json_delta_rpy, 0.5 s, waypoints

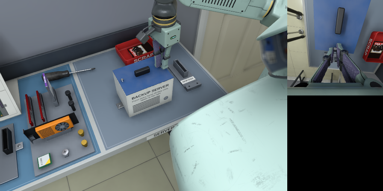R 576 -15 132, 0 0 -100, 99 13 0, 8. Camera 104 249 611, 60 -24 -77, -42 -91 -4

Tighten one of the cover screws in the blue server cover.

{"arm": {"position": {"x": -1.8, "y": 0.8, "z": 0.0}, "rotation": {"roll": 0.0, "pitch": 0.0, "yaw": -26.5}, "grip": 0.00}}
